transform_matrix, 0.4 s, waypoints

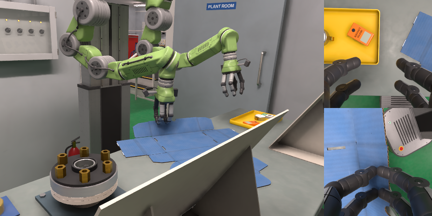R 389 -76 938, -12 6 -99, -88 45 13, 0, tips 18 -7 146, 18 5 146, -18 6 146, -18 -7 146. L 517 269 1033, 26 0 -97, 0 -100 0, 50, tips 18 33 147, 18 -32 146, -18 -34 147, -18 34 147. Base. Camera 1057 -809 1269, -65 71 -27, 73 68 5
right matrix: -0.452 -0.884 -0.117 0.389 -0.892 0.448 0.062 -0.076 -0.002 0.132 -0.991 0.938; gripper: 0.000; thumb: 0.018 -0.007 0.146; index: 0.018 0.005 0.146; middle: -0.018 0.006 0.146; ring: -0.018 -0.007 0.146
left matrix: 0.967 -0.002 0.256 0.517 -0.002 -1.000 -0.002 0.269 0.256 0.001 -0.967 1.033; gripper: 0.050; thumb: 0.018 0.033 0.147; index: 0.018 -0.032 0.146; middle: -0.018 -0.034 0.147; ring: -0.018 0.034 0.147
base: 0.000 0.000 0.000

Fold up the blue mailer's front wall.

right matrix: -0.758 -0.646 -0.092 0.391 -0.652 0.751 0.104 -0.030 0.002 0.139 -0.990 0.937; thumb: 0.018 -0.005 0.145; index: 0.018 0.002 0.145; middle: -0.018 0.003 0.144; ring: -0.018 -0.003 0.144
left index: 0.018 -0.033 0.147; middle: -0.018 -0.033 0.146; ring: -0.018 0.033 0.147
